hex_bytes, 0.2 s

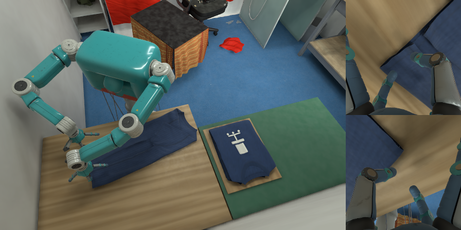R -527 1066 437, -2 100 0, -47 -1 88, 35, tips 0 -24 123, 96 0 109, 0 24 123, -96 0 108. L -450 1072 257, -6 100 -5, -44 2 90, 36, tips 0 25 123, 96 0 108, 0 -25 123, -96 0 108. Base. Camera 1132, 0 86 50, 100 0 0

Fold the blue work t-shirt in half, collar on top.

80679C81E800800800B818008008008008008008008008008008008007F67107DE825823803B6F800800800800800800800800800800800800800800800
